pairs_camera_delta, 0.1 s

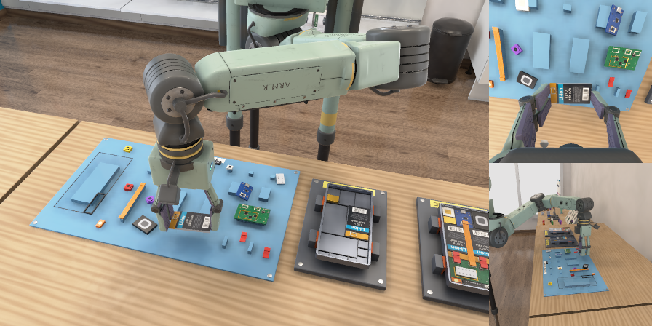R -90 91 680, 0 76 65, 99 9 -11, 70. Camera 1433, 0 -75 -66

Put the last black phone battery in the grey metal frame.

position x=+51 y=-12 z=-5 rotation rx=+0.0 ry=-11.0 rz=-9.5 grip=-2
